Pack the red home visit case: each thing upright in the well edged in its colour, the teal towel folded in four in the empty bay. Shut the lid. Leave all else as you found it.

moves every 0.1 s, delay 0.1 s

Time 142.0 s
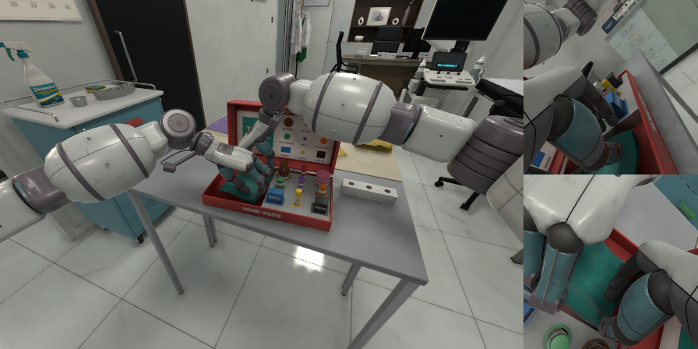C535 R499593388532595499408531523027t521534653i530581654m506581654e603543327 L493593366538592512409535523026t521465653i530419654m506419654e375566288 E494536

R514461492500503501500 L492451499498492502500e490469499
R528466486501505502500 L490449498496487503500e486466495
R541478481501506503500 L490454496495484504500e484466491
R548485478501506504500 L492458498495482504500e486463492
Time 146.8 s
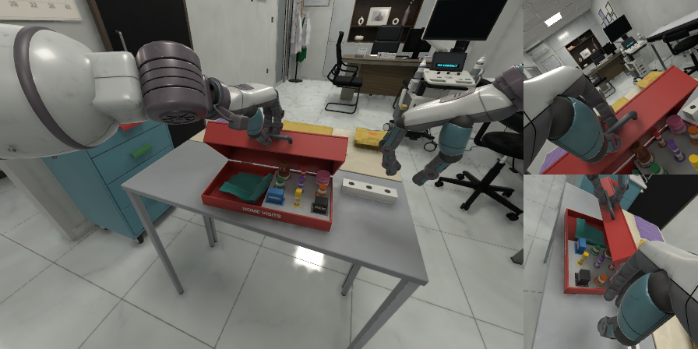C535 R572557336500600500428500570027t521534653i530581654m506581654e674535247 L503554361526588540451547427004t522453653i530424654m506434655e368518284 E494536

L489542463511501492500
L490543469510501492500e479559475
L491543474510500493500e483555475
L493541478509500493500e489552476
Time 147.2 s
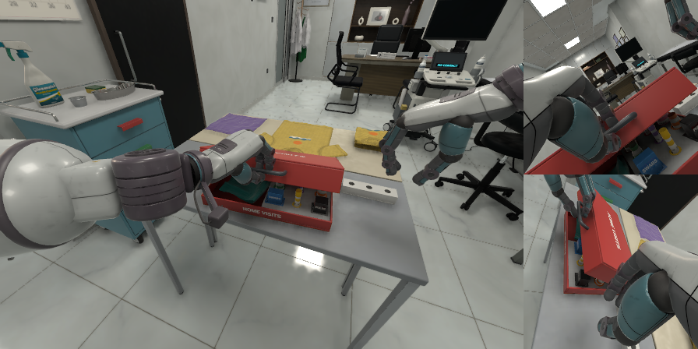C535 R572557336500600500428500570027t521534653i530581654m506581654e674535247 L500570348536578552456563436004t522453653i530424654m506434655e358542274 E494536

L495540482508500494500m500503498
L496535487507501495500
L497529490507501496500
L498523493505500497500
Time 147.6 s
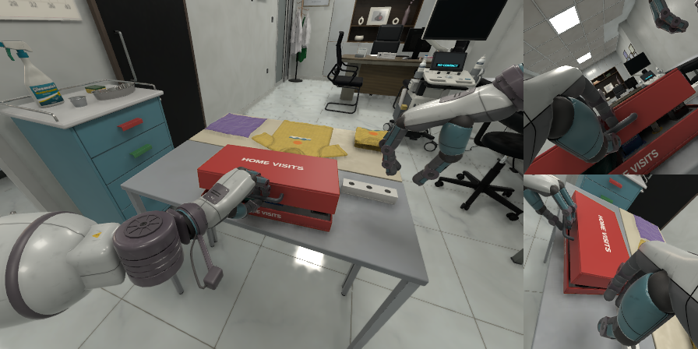C535 R572557336500600500428500570027t521534653i530581654m506581654e674535247 L498585342541568560462573443004t522453653i530423654m506432655e354562265 E494536

L498517495504500498500e499520488
L499514497502500498500m500506497e500513492
L499515497502500499500t500495499i500507499
L499513498501500499500t500497499
